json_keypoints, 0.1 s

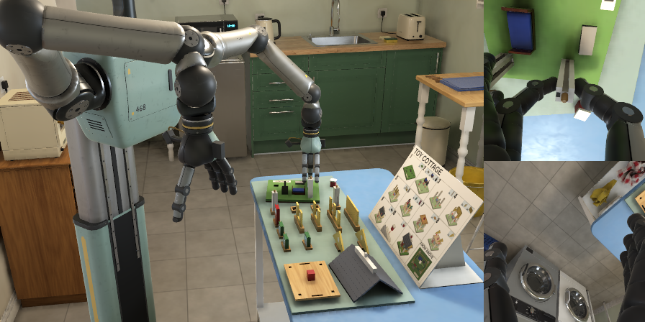R 496 -253 1242, 0 0 -100, 0 100 0, 126, tips 0 -75 145, 23 74 147, 0 74 147, -23 74 147. L 250 683 889, 2 -4 -100, -49 87 -5, 12, tips 0 17 144, 23 -78 145, 0 -12 146, -23 -79 145. Base. Camera 1114 -978 1722, -54 75 -39, 82 57 -3
{"right": {"points": [496.3, -252.7, 1362.3, 496.1, -325.8, 1242.4, 496.1, -179.7, 1242.3], "thumb": [0.0, -75.3, 145.1], "index": [23.0, 73.6, 146.7], "middle": [0.0, 73.6, 146.7], "ring": [-23.0, 73.6, 146.7]}, "left": {"points": [247.5, 687.4, 1008.5, 242.4, 696.5, 887.9, 258.1, 668.6, 889.4], "thumb": [0.0, 17.3, 144.3], "index": [23.0, -78.4, 145.1], "middle": [0.0, -12.4, 146.1], "ring": [-23.0, -78.9, 145.0]}, "base": [0.0, 0.0, 0.000]}

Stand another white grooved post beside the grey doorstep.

{"right": {"points": [496.2, -252.7, 1362.3, 496.0, -325.8, 1242.3, 496.1, -179.7, 1242.3]}, "left": {"points": [247.0, 687.0, 1007.3, 244.9, 690.8, 887.0, 254.7, 673.4, 887.9], "thumb": [0.0, 18.3, 144.3], "index": [23.0, -78.0, 145.3], "middle": [0.0, -13.4, 146.1], "ring": [-23.0, -79.4, 144.8]}, "base": [0.1, -0.1, 0.000]}
